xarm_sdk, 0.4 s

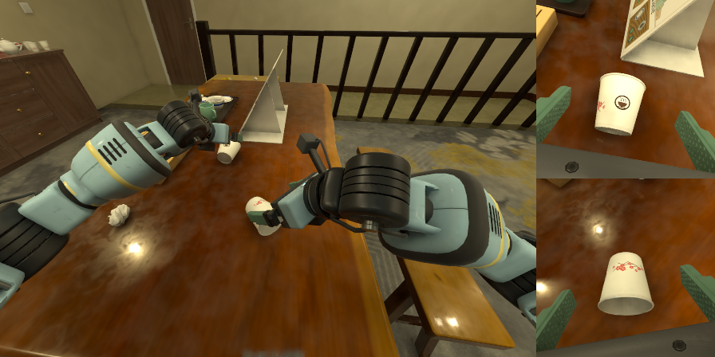R 513 -16 862, 54 51 -67, 69 -72 0, 110. L 769 145 866, 80 -12 -58, -15 -99 0, 110. Base. Head 0 41. Camera 245 0 1158, 75 0 -66, 0 -100 0
right.set_servo_cartesian([513.5, -15.8, 861.8, 179.8, -47.9, 43.7])
right.set_gripper_position(850)
left.set_servo_cartesian([768.8, 145.3, 866.4, -179.6, -54.4, -8.9])
left.set_gripper_position(850)
base.move(0.0, 0.0, 0.0)
head.move(0.0, 41.2)

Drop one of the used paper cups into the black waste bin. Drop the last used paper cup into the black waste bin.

right.set_servo_cartesian([513.2, -16.0, 862.3, 179.8, -48.0, 43.8])
left.set_servo_cartesian([776.8, 148.1, 860.4, -180.1, -55.1, -8.2])
base.move(-0.1, 0.0, 0.0)
